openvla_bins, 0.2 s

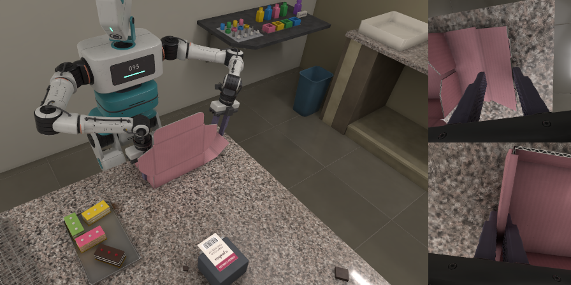R -273 133 1357, -6 74 67, 80 -37 48, 9. L 11 -39 1509, -24 80 54, 76 -19 62, 45. Base. Camera 1044, 6 -74 -67

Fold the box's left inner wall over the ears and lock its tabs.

128 128 128 128 128 128 0 137 131 140 121 121 135 86 128 128 128
